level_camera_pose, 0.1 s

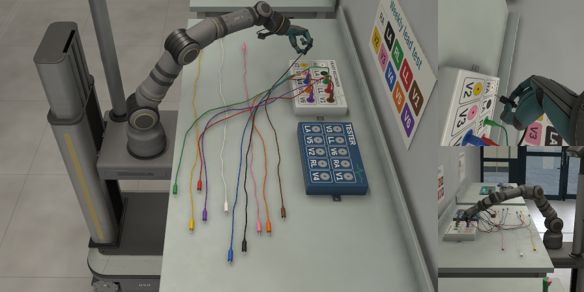R 300 953 1367, 48 70 -54, 80 -9 59, 1, tips 15 29 90, 15 48 92, 5 37 53. Base. Camera 1917, -1 72 69, 100 1 0
R575738592548570446580491559001t500500500i500500500m500500500 B500500500

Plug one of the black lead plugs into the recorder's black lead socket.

R586740587557555439575497566000t501508496i502491496
